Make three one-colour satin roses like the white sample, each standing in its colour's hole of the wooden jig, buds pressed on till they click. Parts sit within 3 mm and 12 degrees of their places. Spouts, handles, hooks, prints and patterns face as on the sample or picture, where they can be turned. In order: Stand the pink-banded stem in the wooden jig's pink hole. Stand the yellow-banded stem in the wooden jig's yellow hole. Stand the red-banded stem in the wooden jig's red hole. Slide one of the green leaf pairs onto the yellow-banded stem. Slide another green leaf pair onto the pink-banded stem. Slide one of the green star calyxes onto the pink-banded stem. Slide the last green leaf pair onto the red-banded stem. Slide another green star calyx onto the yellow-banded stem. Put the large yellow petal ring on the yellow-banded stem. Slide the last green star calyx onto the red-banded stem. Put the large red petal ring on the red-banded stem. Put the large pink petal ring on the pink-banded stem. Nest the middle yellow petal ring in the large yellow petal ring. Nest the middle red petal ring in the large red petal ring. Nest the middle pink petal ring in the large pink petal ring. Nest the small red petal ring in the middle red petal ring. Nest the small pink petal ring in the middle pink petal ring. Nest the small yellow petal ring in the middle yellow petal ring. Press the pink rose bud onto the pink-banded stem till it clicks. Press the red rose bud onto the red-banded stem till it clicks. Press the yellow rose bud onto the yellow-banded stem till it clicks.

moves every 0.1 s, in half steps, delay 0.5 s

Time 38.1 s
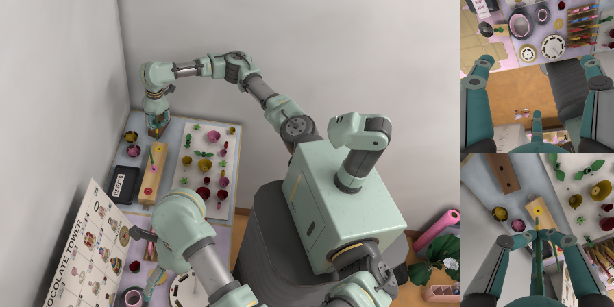C551 R459775494500600500542500409004t500491647i509505647m491505647e527716513 L493708331500600500475500597142t500582647i571459647m429459647e538661278

R507506502
R515518507
R519528510
R519534510
R512530504
R506526500
R501522497
R497526492
R495530491
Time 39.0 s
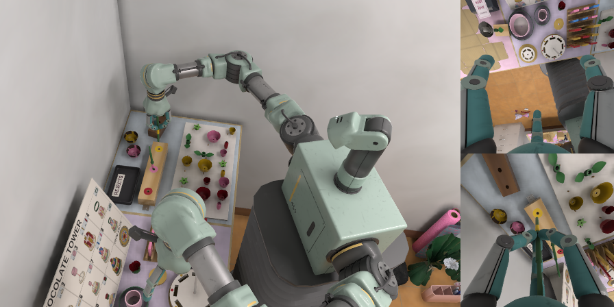C551 R460778496500600500542500409004t500491647i509505647m491505647e529716514 L493708331500600500475500597142t500582647i571459647m429459647e538661278

R495532491
R495528493
R498518494
R501508496
R504502499
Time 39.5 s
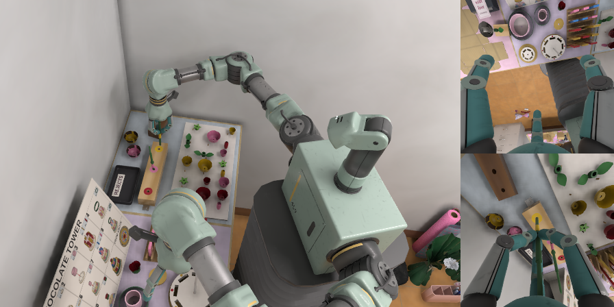C551 R461786496500600500542500409004t500491647i509505647m491505647e529718513 L493708331500600500475500597142t500582647i571459647m429459647e538661278

R504498499
hold
hold
R502492499
R502486499
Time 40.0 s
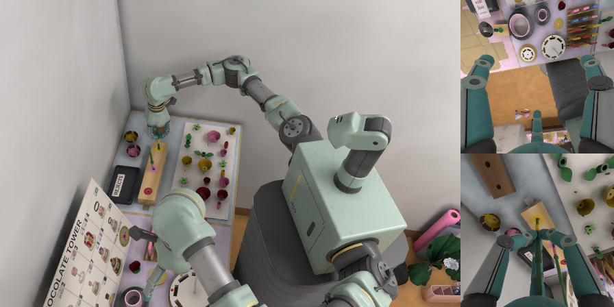C551 R460791495500600500542500409004t500491647i509505647m491505647e528720512 L493708331500600500475500597142t500582647i571459647m429459647e538661278

R502470499
R504456499
R504442499
R504438499
R507440502t500503499i496496498m505497497
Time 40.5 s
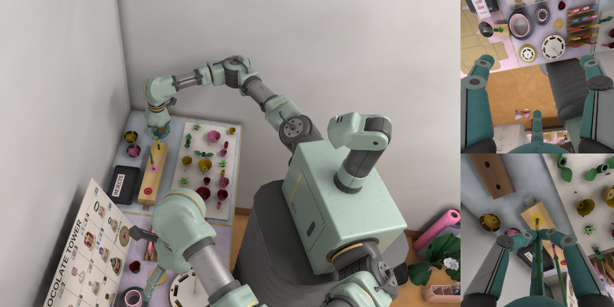C551 R460791495500600500542500409004t500491647i509505647m491505647e528720513 L493708331500600500475500597142t500582647i571459647m429459647e538661278

R511448507
R512462509
R511476507
hold
hold
